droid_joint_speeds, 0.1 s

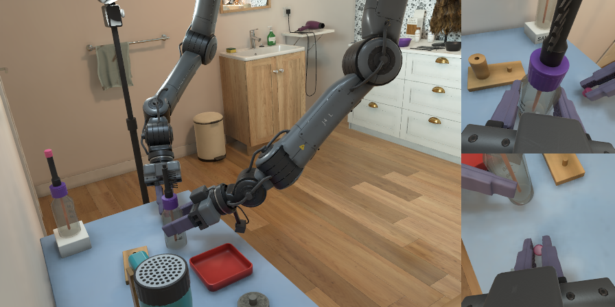R joints -4 22 -19 74 -33 -17 3, 422 -175 34, 43 48 -77, 74 -67 0, 15. L joints 18 3 -46 43 -19 13 4, 484 -77 61, 49 -76 -43, -84 -54 0, 49. Torso joints 742. Base. Camera 979 565 555, -69 -62 -39, -64 76 -8

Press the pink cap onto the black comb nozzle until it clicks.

[-0.09, 0.08, 0.09, 0.75, -0.22, -0.51, 0.43, 1.00, 0.00, 0.00, 0.00, 0.00, 0.00, 0.00, 0.00, 0.57, 0.000, 0.000, 0.000, 0.00]
